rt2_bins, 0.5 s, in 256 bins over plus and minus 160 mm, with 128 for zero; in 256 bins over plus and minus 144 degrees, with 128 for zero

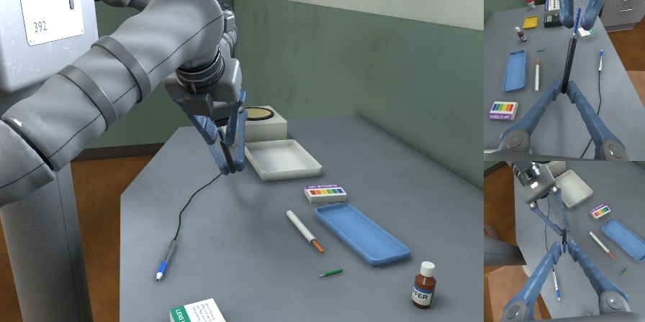R 425 -86 187, 0 64 -77, 100 0 -1, 14. L 423 -1 99, 35 -71 -62, -94 -26 -23, 10. Camera 607 -787 427, -19 91 -37, 98 20 0

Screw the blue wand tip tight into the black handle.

0 128 128 129 128 128 128 226 128 128 128 128 128 128 238
